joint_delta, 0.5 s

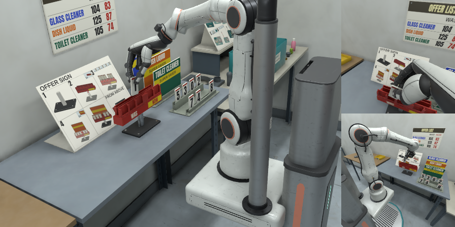R joints 29 -8 116 33 64 -61, 550 -54 1095, 5 46 -89, 100 -1 5, 0, tips 21 57 176, 33 78 178, 8 78 177, -14 60 79, -31 59 72. Torso joints 452. Base. Camera -358 980 1626, 52 -72 -46, -83 -55 -7

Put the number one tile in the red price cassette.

R414486549552397563500t501514495i498492497m500494497r500500500l501500500 B500500500
